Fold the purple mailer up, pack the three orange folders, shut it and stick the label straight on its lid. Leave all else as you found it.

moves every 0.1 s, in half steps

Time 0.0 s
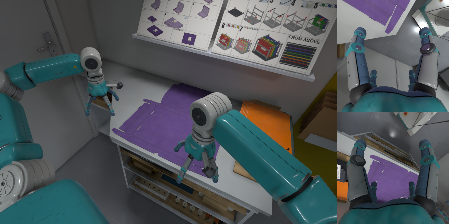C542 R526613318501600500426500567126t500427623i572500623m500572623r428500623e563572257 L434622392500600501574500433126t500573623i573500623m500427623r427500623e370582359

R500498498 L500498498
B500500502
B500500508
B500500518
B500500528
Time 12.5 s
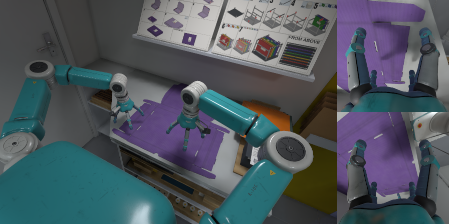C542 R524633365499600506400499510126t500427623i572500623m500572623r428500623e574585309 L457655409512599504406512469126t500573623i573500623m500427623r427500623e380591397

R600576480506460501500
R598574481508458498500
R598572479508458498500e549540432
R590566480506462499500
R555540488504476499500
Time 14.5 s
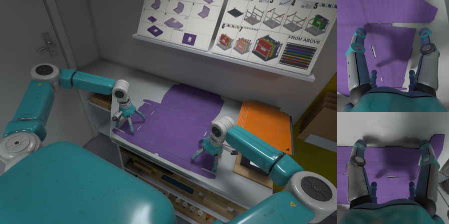C542 R553663361496599512405500469126t500427623i572500623m500572623r428500623e590602291 L458663409512599504406512470126t500573623i573500623m500427623r427500623e381596399

R490508494 L500508490
R484500491 L499500484
R470498484 L483498477
R459498472 L465498471
R452496468 L454498467e456488487
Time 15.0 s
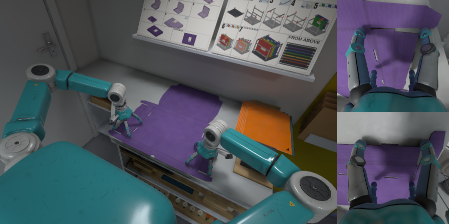C542 R545664356496599511405500468126t500427623i574500623m500572623r428500623e590603292 L454664403512599504406512470126t500572623i573500623m500427623r427500623e378596398

R454496467 L454498467
R454498469 L454498467
R452498469i499500501 L454498467
R452500468i498500501 L454498467
R454502467 L454500467
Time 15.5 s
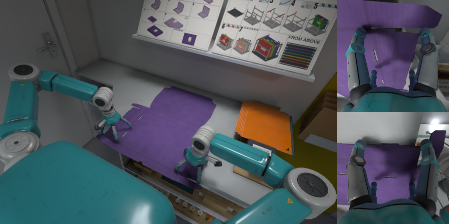C542 R533665347496599512405500468126t500427623i574500623m500572623r428500623e589602294 L441664395512599504406512470126t500573623i573500623m500427623r427500623e366593393

R454500467e491494516 L454500467
R454498467 L456498467
R454498469 L456498467
R459498470i497500501 L459496470
R482492483 L471492490
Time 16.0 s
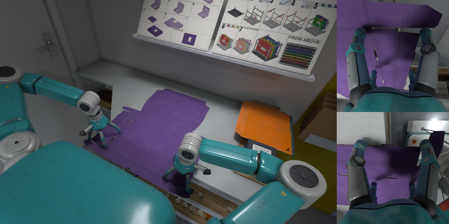C542 R521665339496599512405500468126t500427623i573500623m500572623r428500623e586601299 L429664387512599504406512470126t500573623i573500623m500427623r427500623e354592387

R506482499 L486482509
R515456505i499500500 L495456515
R511434504i501500500 L498436511
R504450499 L497452503
R500482498 L498482498
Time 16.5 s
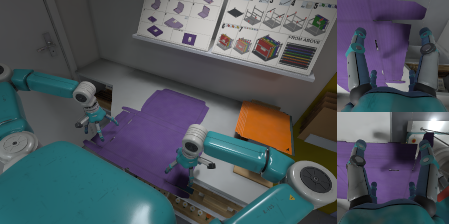C542 R524654340496599512405500469126t500427623i572500624m500572623r428500623e587596295 L428654389512599504406512470126t500573623i573500623m500427623r427500623e350589383

L500496500
hold
hold
hold
R500500500
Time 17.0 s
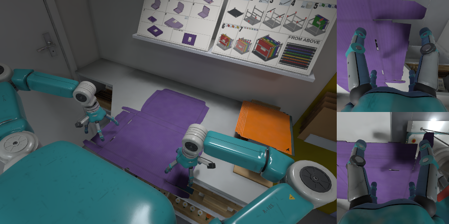C542 R523655340496599512405500469126t500427623i572500624m500572623r428500623e587595296 L428654389512599504406512470126t500573623i573500623m500427623r427500623e350589383

R502500500
hold
hold
hold
R452500523496500499500 L502478536492460493500t500491500i491500500m500509500r509500500
